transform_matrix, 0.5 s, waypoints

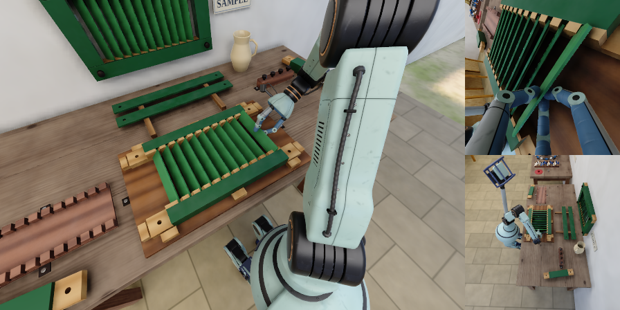R 325 -170 38, 9 75 -66, -6 -65 -75, 4, tips 0 -12 146, 6 6 144, -6 6 144. Base. Head -37 56. Camera 34 168 517, 45 -33 -83, -60 -80 0
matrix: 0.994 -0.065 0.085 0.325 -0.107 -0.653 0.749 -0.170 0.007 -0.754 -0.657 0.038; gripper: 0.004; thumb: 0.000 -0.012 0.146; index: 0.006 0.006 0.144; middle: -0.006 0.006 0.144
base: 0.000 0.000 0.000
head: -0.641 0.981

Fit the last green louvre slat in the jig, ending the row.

matrix: 0.994 -0.065 0.085 0.326 -0.107 -0.654 0.749 -0.158 0.007 -0.754 -0.657 0.025; gripper: 0.000; thumb: 0.000 -0.004 0.141; index: -0.001 0.000 0.139; middle: 0.001 0.000 0.139
head: -0.639 0.981
